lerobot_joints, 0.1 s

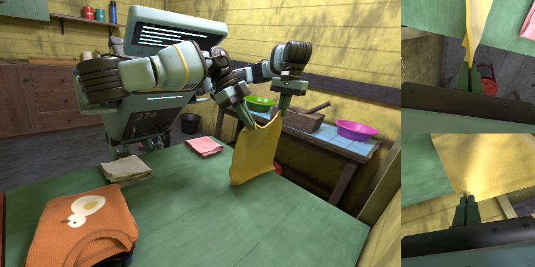R joints 142 13 -82 97 68 -81 -99, 582 49 1011, 64 24 -73, -16 97 18, 4. L joints 150 40 -90 82 105 -104 -47, 577 255 1015, 6 -2 -100, -100 1 -6, 3. Torso joints 270. Base. Camera 888 -439 1203, -66 63 -41, 65 75 12
{"right_j1.pos": 141.7, "right_j2.pos": 13.4, "right_j3.pos": -81.7, "right_j4.pos": 97.5, "right_j5.pos": 68.2, "right_j6.pos": -81.2, "right_j7.pos": -98.7, "right_grip.pos": 3, "left_j1.pos": 149.6, "left_j2.pos": 39.9, "left_j3.pos": -89.8, "left_j4.pos": 81.6, "left_j5.pos": 105.0, "left_j6.pos": -104.4, "left_j7.pos": -46.6, "left_grip.pos": 3, "t1.pos": 270.5, "forward.pos": 0.0, "left.pos": 0.0, "turn_left.pos": 0.0}

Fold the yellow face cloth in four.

{"right_j1.pos": 141.5, "right_j2.pos": 13.4, "right_j3.pos": -80.9, "right_j4.pos": 99.5, "right_j5.pos": 70.1, "right_j6.pos": -83.3, "right_j7.pos": -97.2, "right_grip.pos": 0, "left_j1.pos": 149.5, "left_j2.pos": 42.2, "left_j3.pos": -89.6, "left_j4.pos": 86.4, "left_j5.pos": 105.3, "left_j6.pos": -103.6, "left_j7.pos": -44.1, "left_grip.pos": 3, "t1.pos": 270.8, "forward.pos": -0.1, "left.pos": 0.0, "turn_left.pos": 0.0}
